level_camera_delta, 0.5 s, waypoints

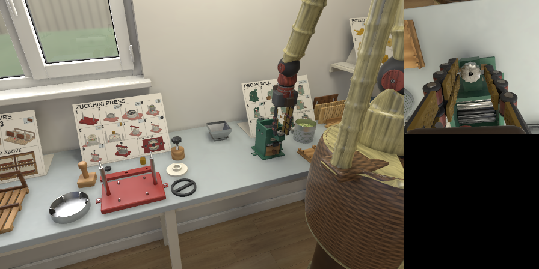R 326 525 978, 0 100 0, -97 0 -23, 37. Base. Camera 690, -2 48 88, 100 4 0

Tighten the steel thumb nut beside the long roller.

R500500500500500500478 B500500500
